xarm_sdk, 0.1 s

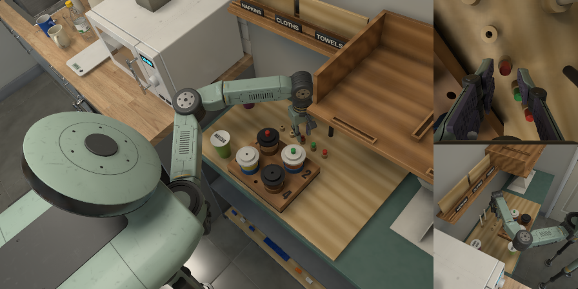R 748 26 74, 0 0 -100, 91 -42 0, 30. Base. Camera 153 -484 1128, 27 55 -79, 72 -66 -21
arm.set_servo_cartesian([748.1, 26.0, 73.7, 180.0, 0.1, 65.2])
arm.set_gripper_position(212)
base.move(0.0, 0.0, 0.0)

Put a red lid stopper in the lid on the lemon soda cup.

arm.set_servo_cartesian([748.9, 26.7, 53.7, 179.9, 0.2, 65.1])
